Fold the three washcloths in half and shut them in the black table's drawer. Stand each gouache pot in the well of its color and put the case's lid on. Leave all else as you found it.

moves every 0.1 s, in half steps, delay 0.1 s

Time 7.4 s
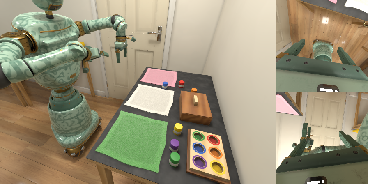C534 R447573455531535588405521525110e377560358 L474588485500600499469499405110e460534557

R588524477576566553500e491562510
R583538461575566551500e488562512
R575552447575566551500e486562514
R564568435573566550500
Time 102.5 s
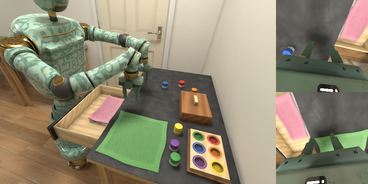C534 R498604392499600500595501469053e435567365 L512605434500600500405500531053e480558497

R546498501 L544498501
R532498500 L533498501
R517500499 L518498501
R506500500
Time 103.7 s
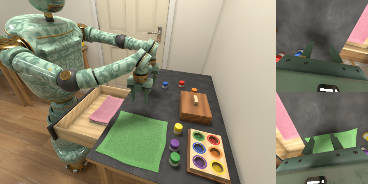C534 R504604380500600500595500469053e435565361 L517605422501600500405501531053e475557481

B499442501
B500442501
B500445501
B500454500
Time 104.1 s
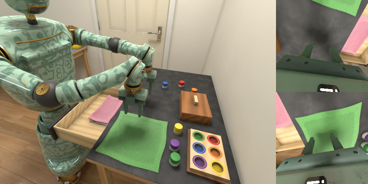C534 R497604360500600500595500470053e429565343 L510604402501600500405501530053e469557463

B499465500
B499478500
B500490500
B503491500
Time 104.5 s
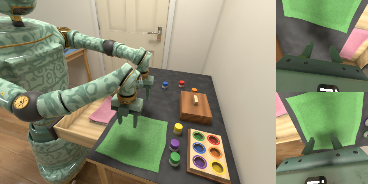C534 R493604347500600500595500470053e424565328 L506604389501600501405501530053e464557448

B508482500
B511470500
B513464500
B513464500
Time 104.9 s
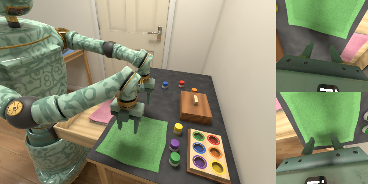C534 R493604338500600500595500470053e425565321 L507605380501600500405501530053e464557441

B511471500
B507481500
L499498503
hold
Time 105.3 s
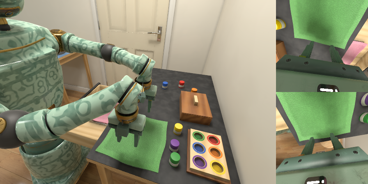C534 R494604326500600500595500470053e425565308 L507605368501600501405501530053e465557428

hold
hold
hold
R498506501 L498506501
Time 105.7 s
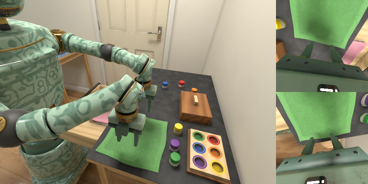C534 R494604327500600500595500470053e425565307 L507605369501600500405501530053e465557428

R498512501 L498512501
R499522498 L499522498
R498528496 L498526496
R499530498 L499530498500502500500
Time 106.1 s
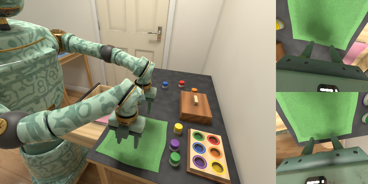C534 R494609326500600500595500469053e425567308 L507609369501600500405501530053e464559427

R499528498500502500500 L497530499
R500528500 L497530499
R499530498 L499528498
R497530499 L499530498
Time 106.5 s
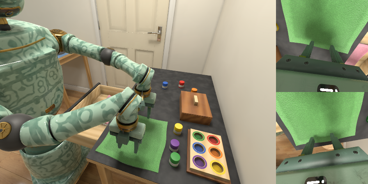C534 R494615326500600500595500469053e424570308 L507615368501600500405501531053e463563426

R497528499 L497528499501500502500
R499522498 L497522499
R499514498 L499514498498502501500
hold
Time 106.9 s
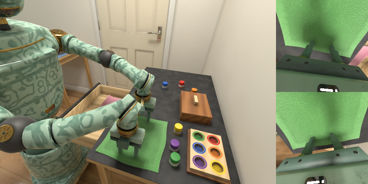C534 R494620325500600500595500469053e423573309 L507620368500600500405500532053e462565425

R498500501 L498500501
hold
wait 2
R500502500 L500502500
R500504500 L500504500
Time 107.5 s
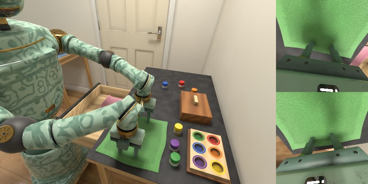C534 R494620326500600500595500469053e423573309 L507621368500600500405500532053e462565425

R498506501 L498504501
R498506501 L498504501
R498506501 L498506501
R498506501 L498508501
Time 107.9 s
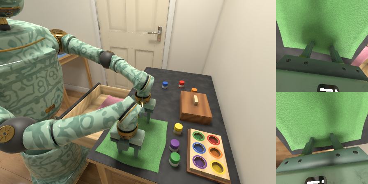C534 R494621325500600500595500469053e423573309 L507622368500600500405500532053e462566425

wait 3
R498506501 L498504501
hold
hold
L498506501
hold
hold
R498506501501500502493 L498506501500500500493
L498504501
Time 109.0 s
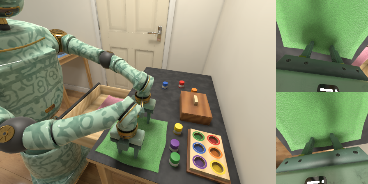C534 R494621325501600500595499469053e423573309 L507622368500600500405500532053e462566425

hold
L500506500
R498504501501500502494 L500506500501500502494
hold
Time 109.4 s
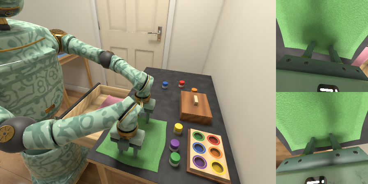C534 R494621325501600500595499468047e423573309 L507622368500600500405501532047e462566425

R498506501
L498504501
R498506501501500502494 L498504501500500500494
hold
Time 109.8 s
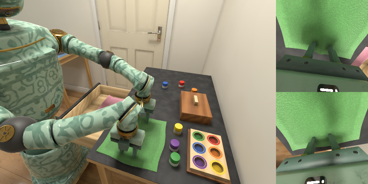C534 R494621326500600500595500468042e423573309 L507622368500600500405500532042e462566425

hold
L500506500
R496506500500500500493 L500506500500500500493
hold
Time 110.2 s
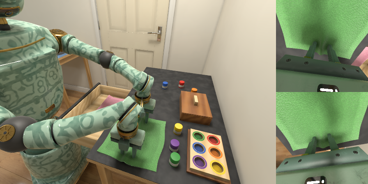C534 R494621326501600500595499468031e423573309 L507622368500600499405500532031e462566425

R497506499 L499504503
hold
R498506501501500502494 L499506503503500501494
hold
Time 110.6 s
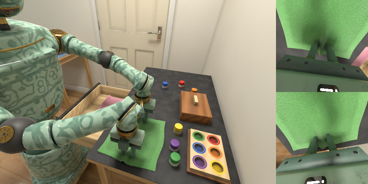C534 R494621326501600500595499468026e423573309 L507622368500600499405500532026e462566425

hold
hold
R497506499501500502494 L500504500500500500494
hold
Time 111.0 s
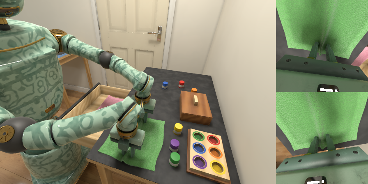C534 R494621326501600500595499468021e423573309 L507622368500600500405500532021e462566424

L500506500
hold
R498506501500500500493 L499506503500500500493
hold
hold
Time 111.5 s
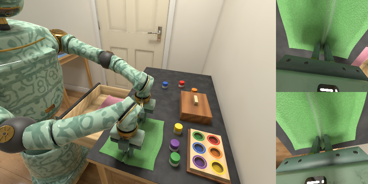C534 R494621326501600500595499468015e423573309 L507622368500600500405500532015e462566425

hold
R497506499499500503494 L500504500501500502495
L500506500
hold
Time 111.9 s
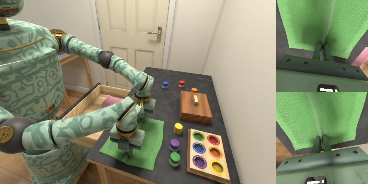C534 R494621326500600500595500468010e423573309 L507622368500600500405500532010e462566424

hold
R500508500500498500497 L499506503500500500496
hold
R500506500
